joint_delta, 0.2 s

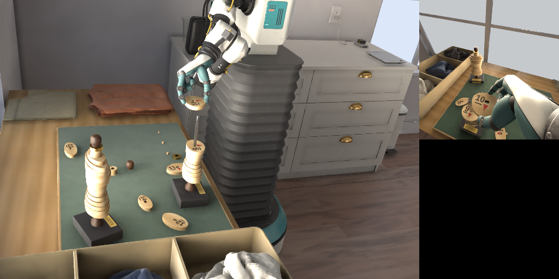R joints 32 23 102 -13 -102 86, 533 -456 317, 50 1 -87, 1 -100 -1, 37, tips 16 9 124, 15 77 125, 6 45 63, -10 43 56, -22 42 51. Torso joints 382. Base. Camera 1647 -816 822, -82 31 -47, 30 95 11

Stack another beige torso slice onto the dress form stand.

R539474440475528488485t502528496i503474494m500500500r500500500l500500500 B500500500
